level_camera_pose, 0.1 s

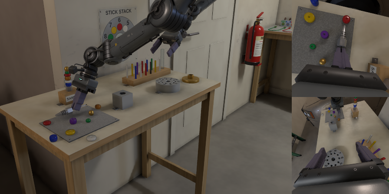R 72 299 1332, -56 57 -60, -73 1 69, 94. L -274 438 988, -36 87 -35, -72 -2 70, 3. Base. Camera 469, 0 37 93, 100 1 0
R518575583444557440427501569094 L431609497464587465428498570003 B500500500

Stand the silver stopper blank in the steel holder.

L435602500456584467420480556000
